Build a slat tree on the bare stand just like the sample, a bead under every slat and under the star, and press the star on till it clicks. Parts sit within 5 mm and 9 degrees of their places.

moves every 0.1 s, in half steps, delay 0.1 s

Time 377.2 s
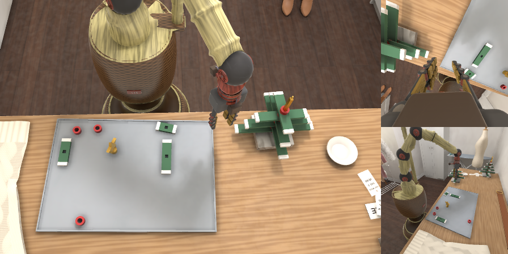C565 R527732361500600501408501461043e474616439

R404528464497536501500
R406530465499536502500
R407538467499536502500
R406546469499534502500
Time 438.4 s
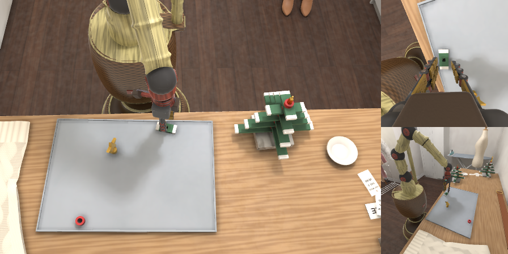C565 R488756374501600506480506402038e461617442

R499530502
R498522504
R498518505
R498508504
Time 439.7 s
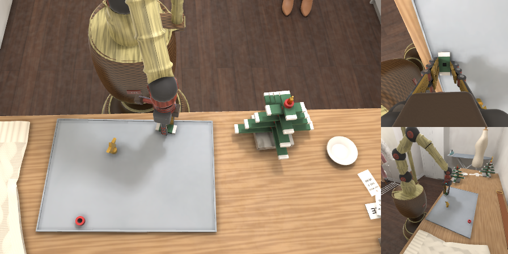C565 R488764374500600506479506402032e463619438

hold
hold
hold
R500474500
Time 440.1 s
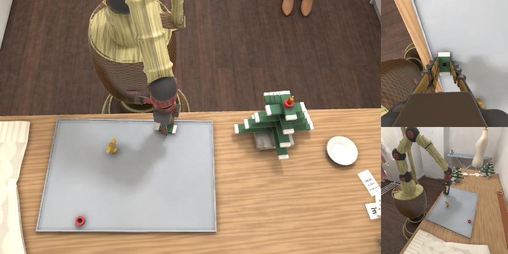C565 R488764374500600506479506402031e463619438

R503448499
R518422499
R534412502500498500500
R555408498500494500500
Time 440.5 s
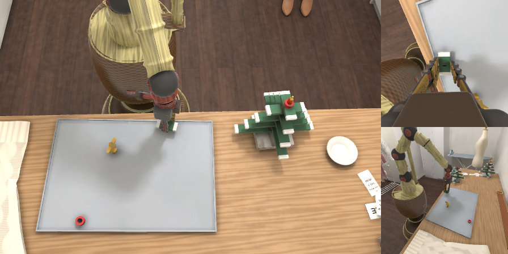C565 R490753374501600505479505402031e461615446

R571416499500492500500
R581426499502490501500
R587432501501490498500
R590434500501490498500
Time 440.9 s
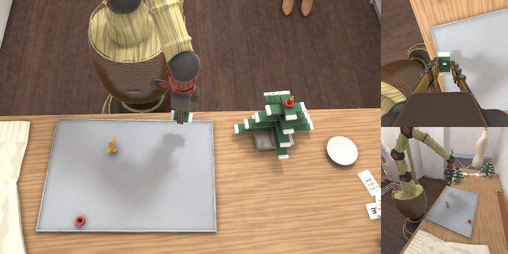C565 R506736373499600505485505401031e464612449

R589432502501490498500
R589432502501488498500
R589434502499488497500
R589436502499488497500
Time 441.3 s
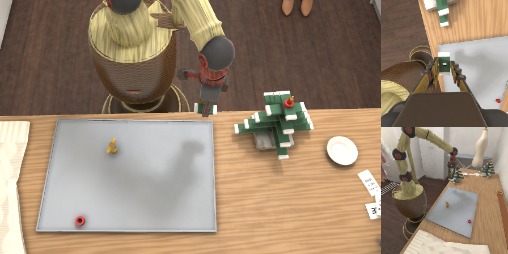C565 R525723373499600505493505400031e470612448

R590436500501490498500
R590438500500490500500
R591440501500488500500
R593444502499488497500
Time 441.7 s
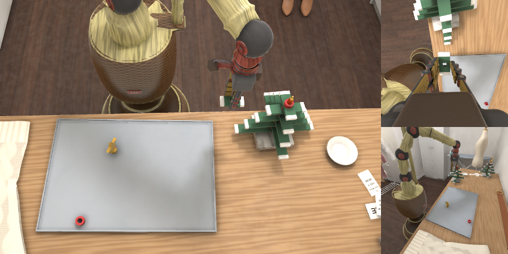C565 R544710373498600504501504400031e478614445

R595446503499490497500
R598452502499490497500
R600460501501492498500
R594474500501494498500
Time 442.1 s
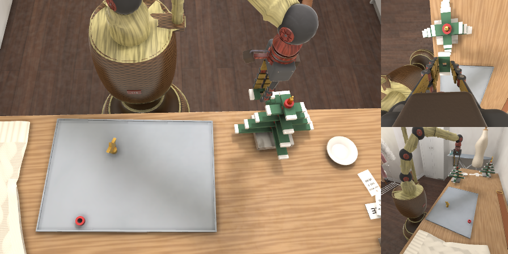C565 R565700373499600504509504400031e490619440

R585486501
R565498501
R543504502
R519504502
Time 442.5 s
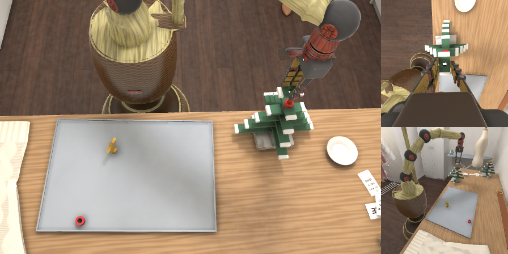C565 R582698372498600504511505401031e501625436

hold
hold
hold
R499506502499498502500
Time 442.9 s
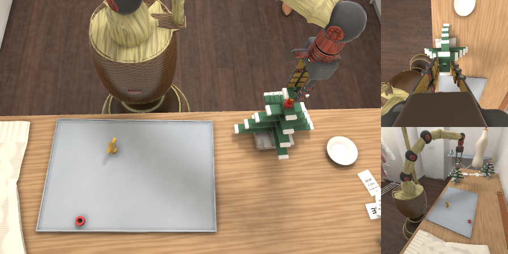C565 R583698372499600504511504401031e501626436

R500514500
R500518500
R497516501
R497516503
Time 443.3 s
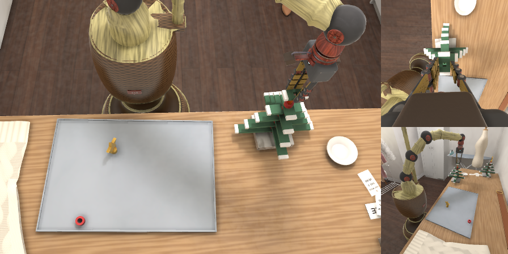C565 R584702372498600504512504401031e502627435

R497516503
R497516503
R497514503
R497508501
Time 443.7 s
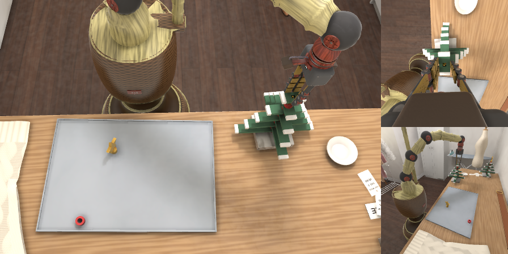C565 R583706372498600504512504401031e502627435

hold
hold
hold
R499504502
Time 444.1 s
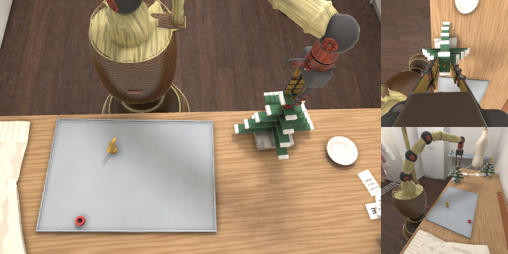C565 R583707372498600504512504401031e502627435

R499514502
R499518502
R499514502
R499508502
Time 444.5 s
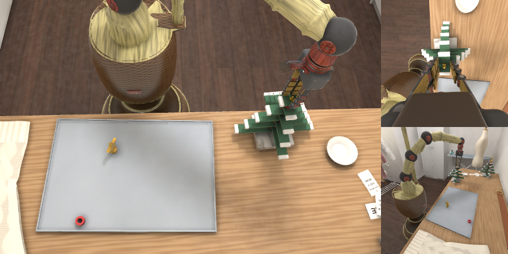C565 R583710372498600504511504401031e503628435

hold
hold
R499496502498500499512
hold
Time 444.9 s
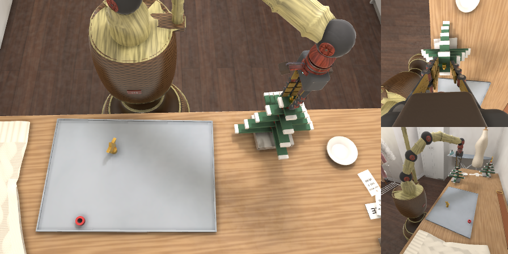C565 R583711372498600504511504401031e503628435

hold
hold
R497496503
hold
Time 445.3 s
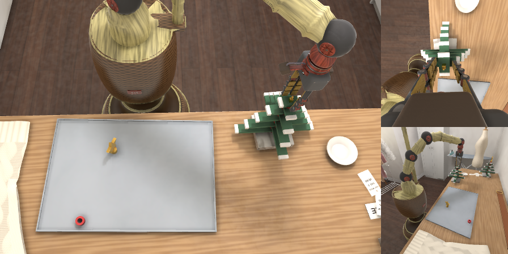C565 R584711372498600503511504401044e502628435

R495494502
R490482502
R480470500
R458466497
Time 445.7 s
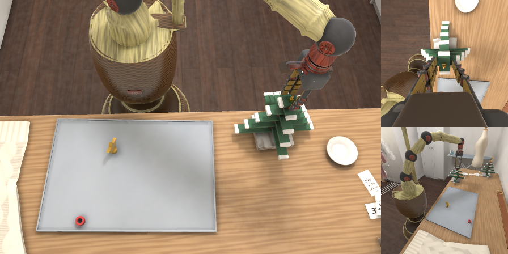C565 R582709372498600503512504401044e501626435

R434474490
R413486479500502500500
R401500467
R399514457502506501500
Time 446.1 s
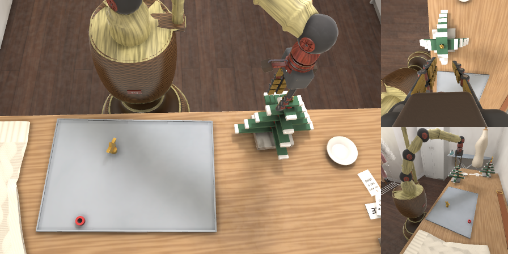C565 R566706367499600503511503401044e491621437

R402524454500512500500
R405530453499520502500
R405528453497526501500
R405528453497530501500
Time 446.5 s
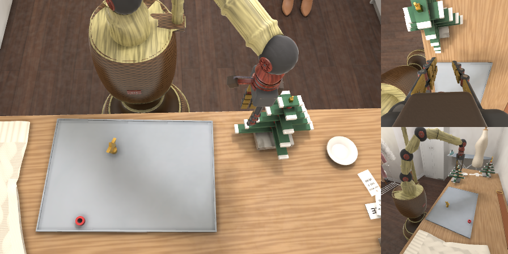C565 R546713357500600504498504400044e482619435

R403526452497530501500
R403528452499530502500
R404528451499532502500
R403530452497532501500
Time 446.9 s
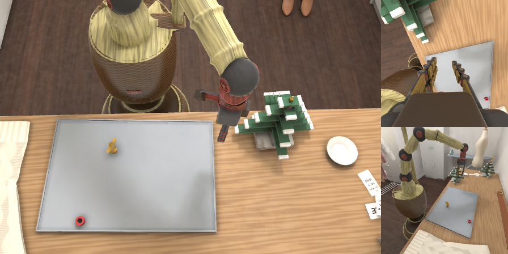C565 R526719347500600504475504403044e475619431

R405528453497532501500
R405528453497532501500
R404530451497532501500
R403530452497532501500
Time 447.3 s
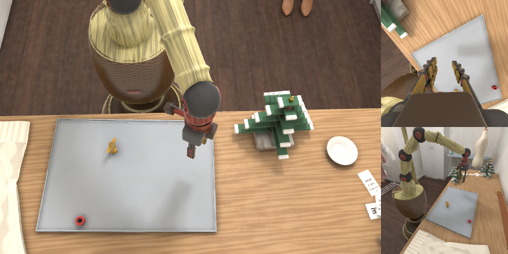C565 R506726336501600503453503412044e469620426

R403528452497532501500
R405528453497532501500
R405528453499532502500
R406528451499532502500
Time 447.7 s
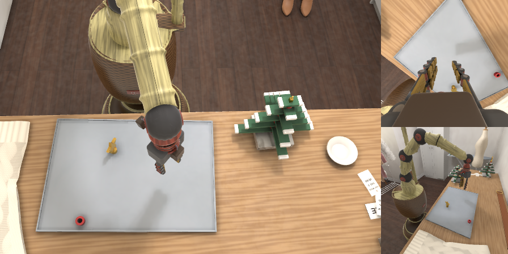C565 R487733326501600502434502425044e463624419

R404528451497532503500
R403530452497530503500
R405528453497530501500
R405528453497532501500
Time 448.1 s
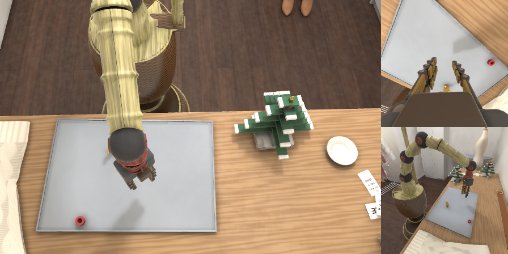C565 R467739315501600501419501442044e456629411

R406528451497532501500
R406530451499530502500
R403528452499528502500
R403528452497524503500
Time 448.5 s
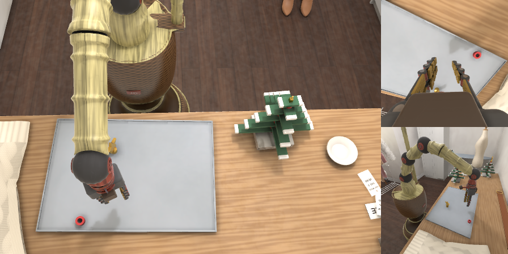C565 R447746304501600501408501461044e448636401

R404526455497520503500
R411524458497512501500
R420520462497506501500
R441514471
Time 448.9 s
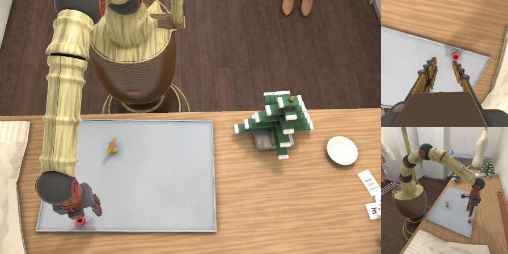C565 R429752295500600500404500471044e439645393

R460508482499500502500
R479502493
hold
hold
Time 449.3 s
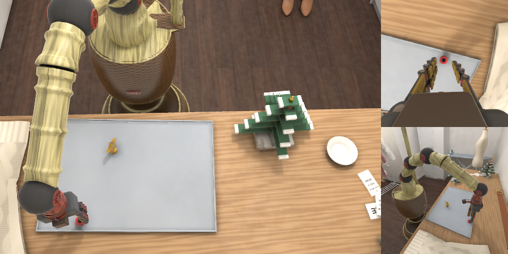C565 R423754292500600500404500471044e437648391

hold
hold
hold
R502498501
hold
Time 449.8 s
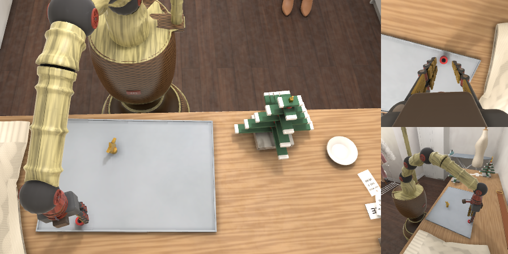C565 R423754292499600500404499471044e437648391

hold
R501496503
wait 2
R502516505
R504534506501502498500
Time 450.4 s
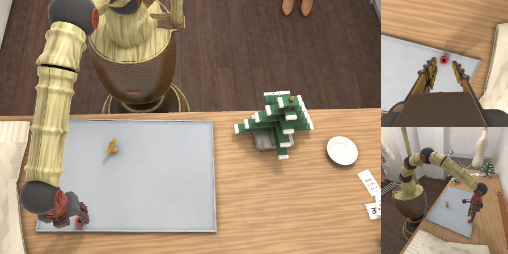C565 R423755292499600500404499471044e437648391

R502540505
R499532502
R499524502
R501518503
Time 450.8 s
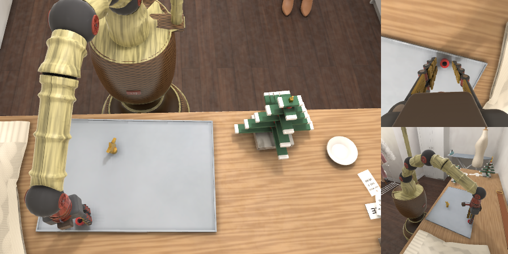C565 R424763293500600501404500471044e436652389

R501508503
hold
hold
R499496502498500499460
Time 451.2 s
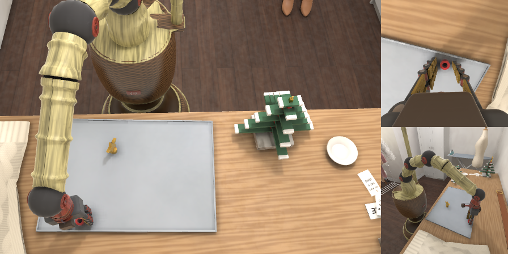C565 R424764293500600500404500471044e436652389

R499496502498500499460
R499496502500500500460
R501496503
hold
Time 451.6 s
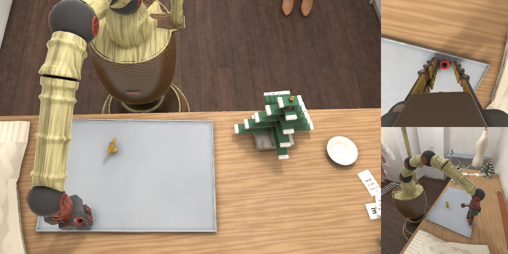C565 R424764293500600500404500471041e436652389

R501496503500500500460
hold
hold
hold
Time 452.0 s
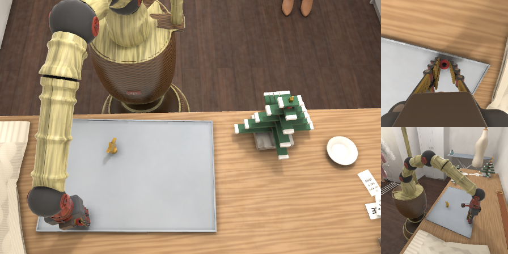C565 R424764293500600500404500471026e436652389

hold
hold
hold
R501476503
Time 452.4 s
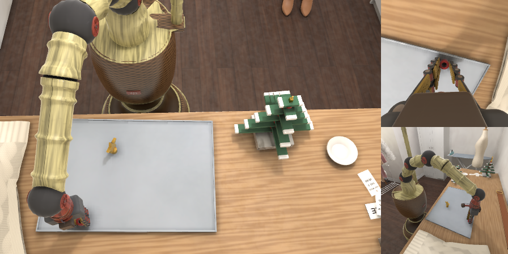C565 R424764293500600500404500471025e436652389

R508454506
R528438517
R552438530500498500500
R574444540500496500500
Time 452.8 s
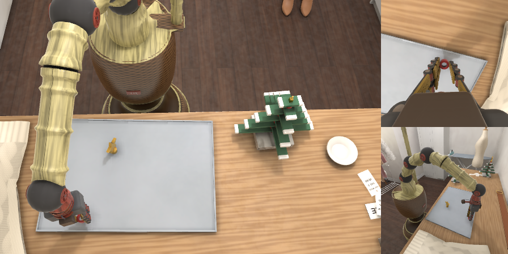C565 R429754295500600500404500471025e439645394

R587450545500496500500
R594458549502494501500
R596460549503490499500
R596462549503488499500
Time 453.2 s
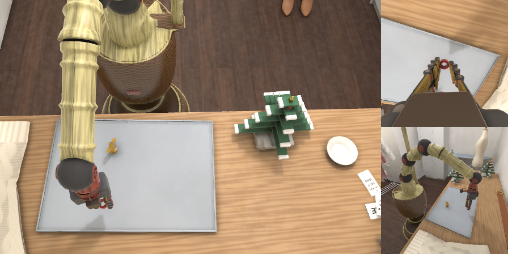C565 R448745305500600499406499466025e448635403

R594462550501488498500
R594460550501486498500
R594460550501486498500
R594462550503488499500
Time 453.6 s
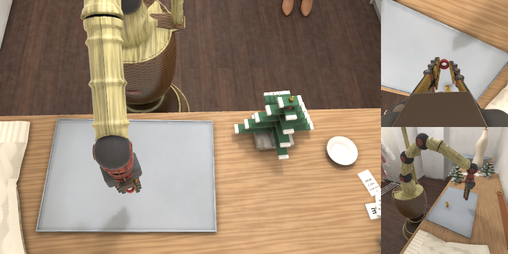C565 R468737315500600499409499457025e456628413

R594464550503488499500
R593462548501486498500
R592460550501486498500
R594460550500488500500
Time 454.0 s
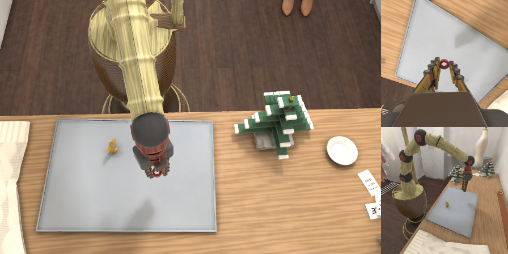C565 R488730325500600499414499449025e463623421

R594462550500488500500
R594462549501486498500
R593460548501486498500
R593460548501488498500
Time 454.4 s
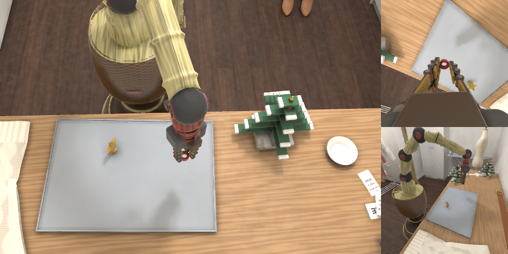C565 R508723335499600499419499441025e470620428

R594460550501488498500
R594462550503486499500
R592460550501486498500
R592462550501486498500
